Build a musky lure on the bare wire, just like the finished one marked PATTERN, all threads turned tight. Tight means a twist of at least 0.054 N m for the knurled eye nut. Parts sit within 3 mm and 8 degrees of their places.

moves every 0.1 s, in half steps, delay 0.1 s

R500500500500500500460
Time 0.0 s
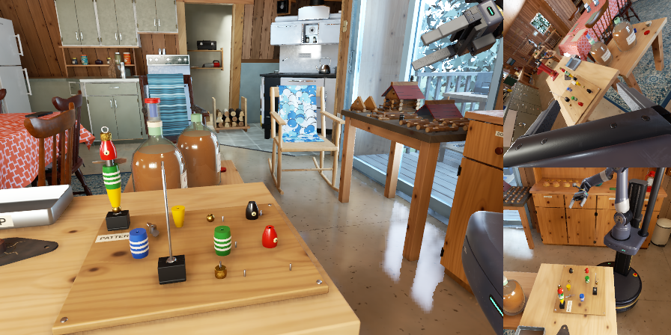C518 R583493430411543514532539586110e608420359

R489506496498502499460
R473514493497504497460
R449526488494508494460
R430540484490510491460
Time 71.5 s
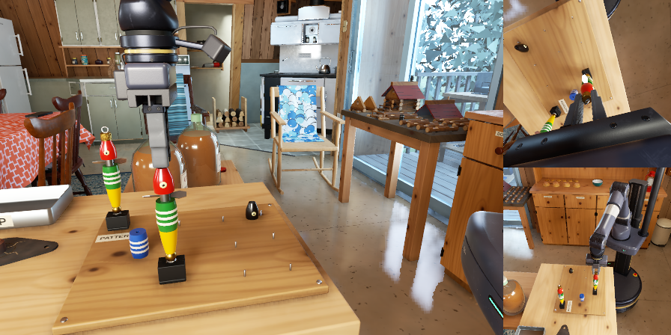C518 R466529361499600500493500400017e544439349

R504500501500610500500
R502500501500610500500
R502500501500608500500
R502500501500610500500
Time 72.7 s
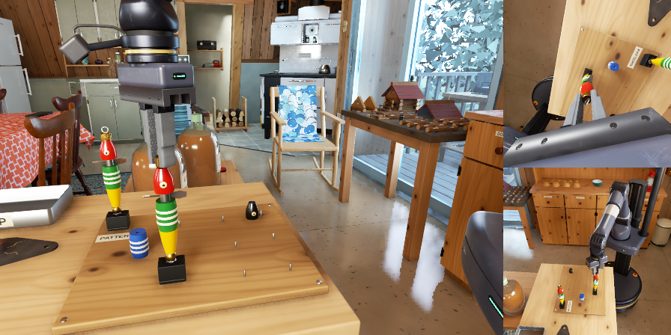C518 R466529361499600500444499583017e544438349

R502500501500602500500
R502500501500564500500
R502500501500524500500
hold
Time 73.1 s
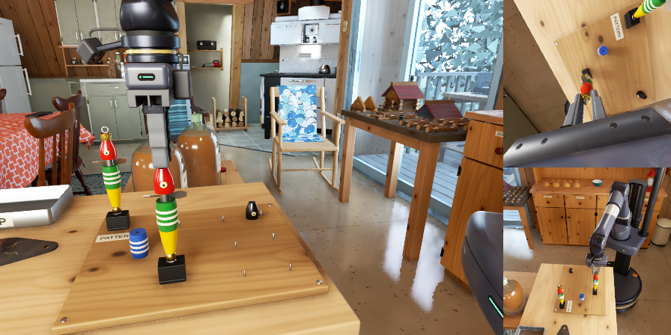C518 R466529361499600500490500600017e544438349

hold
R502500501500500500510
R502500501500500500508
hold
hold
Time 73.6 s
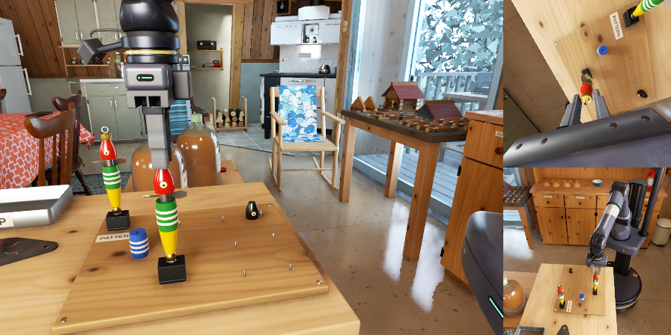C518 R466529361499600500490500600025e544438350

R502498501500492500500
R502498501500456500500
R502498501500416500500
R502498501500396500500
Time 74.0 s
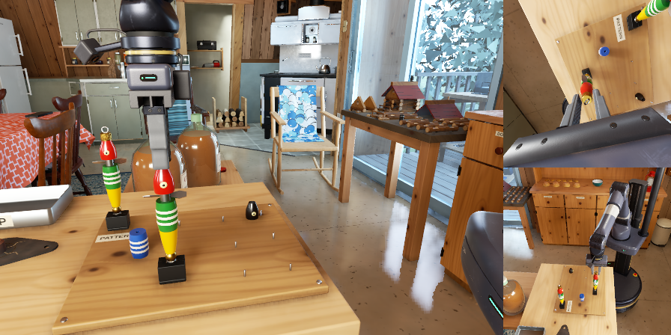C518 R466529361499600500468500595025e544439349

R502498501500390500500
R502498501500394500500
R503498499500392500500
R503498499499392502500
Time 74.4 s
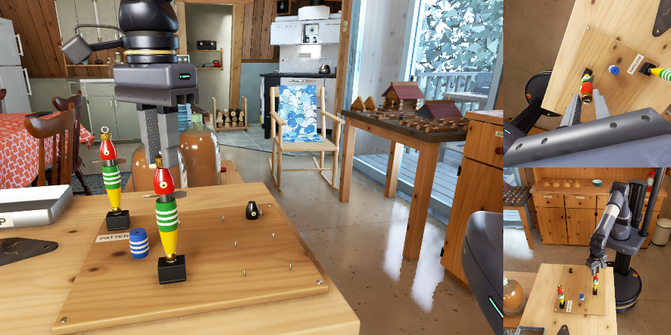C518 R466529361499600500414499551025e544439349

R502498501499392502500
R503498503500392500500
R504498501500392500500
R502498501500394500500
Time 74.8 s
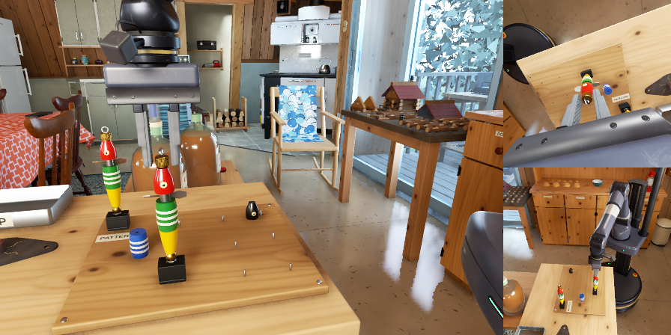C518 R466529361498600500407499463025e544438349

R502498501500394500500
R502500501500392500500
R502500501500394500500
R502498501500392500500
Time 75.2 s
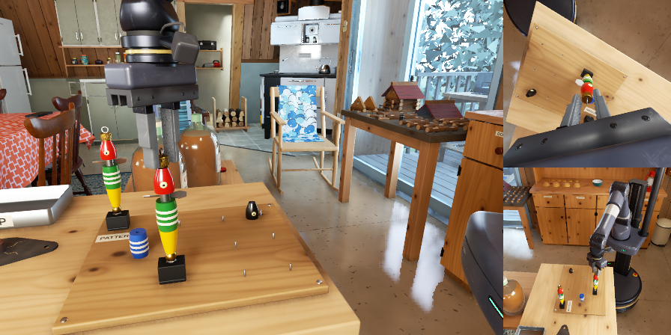C518 R466529361499600500463499407025e544438349

R502498501500392500500
R502498501500390500500
R504498501500394500500
R504498501500394500500
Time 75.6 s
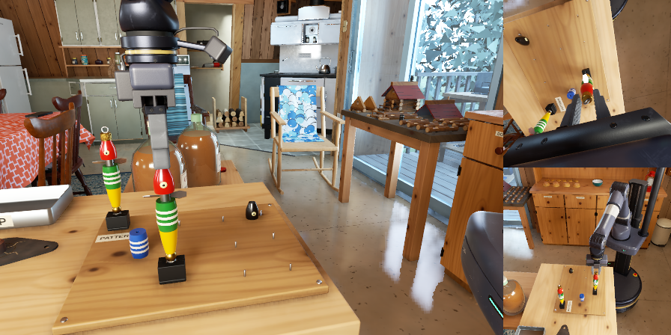C518 R466529361499600500542500409025e544438350

R502498501500392500500
R502500501499392502500
R502500501499394502500
R502498501500392500500
